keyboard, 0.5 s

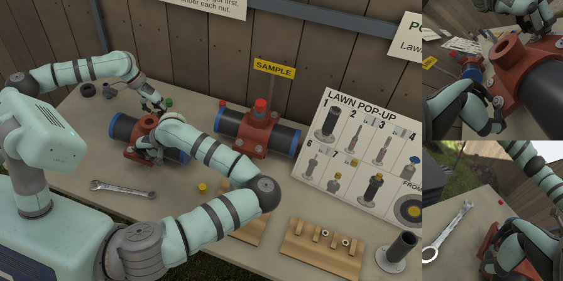R -197 939 699, 0 100 0, -88 0 47, 11, tips 14 23 91, 14 56 92, 5 37 62. L -193 939 891, 0 100 0, -95 0 32, 11, tips 16 -22 91, 15 -56 92, 5 -36 62. Base. Camera 1018, 0 77 63, 100 1 0

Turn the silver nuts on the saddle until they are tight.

R> a10 w18 x1 L> d13 s16 x1 thumb 1 0 1
